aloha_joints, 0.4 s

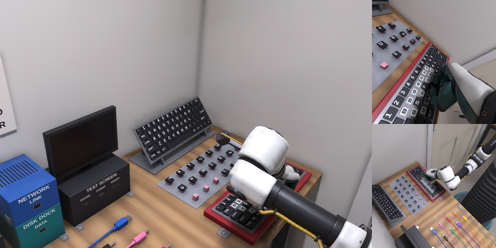R joints 5 11 98 -26 -104 89, 368 -401 822, 0 0 -100, -10 -100 0, 5, tips 18 32 107, 18 59 108, 7 44 67, -10 41 59, -21 40 54. Torso joints 377. Base. Camera 202 226 1360, 47 -73 -49, -82 -56 5
[0.089, 0.200, 1.713, -0.461, -1.813, 1.545, 0.05, 0.018, 0.032, 0.107, 0.018, 0.059, 0.108, 0.007, 0.044, 0.067, -0.010, 0.041, 0.059, -0.021, 0.040, 0.054, 0.377, 0.000, 0.000, 0.000]

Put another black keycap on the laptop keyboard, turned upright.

[0.089, 0.200, 1.713, -0.461, -1.813, 1.545, 0.14, 0.018, 0.027, 0.107, 0.017, 0.066, 0.108, 0.007, 0.044, 0.068, -0.010, 0.041, 0.060, -0.020, 0.040, 0.055, 0.377, 0.000, 0.000, 0.000]
